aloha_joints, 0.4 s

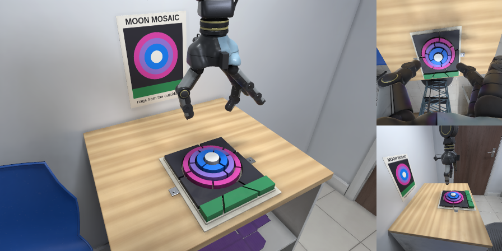R joints -13 28 -15 117 11 36 80, 632 4 193, 1 -1 -100, 1 -100 1, 86, tips 0 -57 177, 30 123 159, 0 53 178, -30 124 157. Torso joints 531. Base. Camera 161 209 470, 80 -25 -55, -30 -95 -1
[-0.222, 0.481, -0.257, 2.044, 0.190, 0.630, 1.403, 0.57, 0.000, -0.057, 0.177, 0.030, 0.123, 0.159, 0.000, 0.053, 0.178, -0.030, 0.124, 0.157, 0.531, 0.000, 0.000, 0.000]

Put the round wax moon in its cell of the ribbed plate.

[-0.219, 0.480, -0.260, 2.011, 0.188, 0.669, 1.404, 0.59, 0.000, -0.058, 0.176, 0.030, 0.124, 0.157, 0.000, 0.056, 0.178, -0.030, 0.124, 0.158, 0.531, 0.000, 0.000, 0.000]
